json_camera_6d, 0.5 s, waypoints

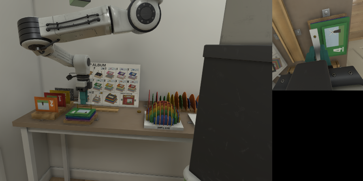R -298 61 952, -4 97 25, -6 25 -97, 17. Base. Camera 372, 4 -97 -25
{"arm": {"position": [-0.298, 0.061, 0.952], "rotation": [0.997, 0.055, -0.053, -0.065, 0.248, -0.967], "gripper": 0.017}, "base": [0.000, 0.000, 0.000]}

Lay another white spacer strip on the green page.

{"arm": {"position": [-0.298, 0.074, 0.955], "rotation": [0.997, 0.053, -0.053, -0.065, 0.248, -0.967], "gripper": 0.010}, "base": [0.000, 0.000, 0.000]}
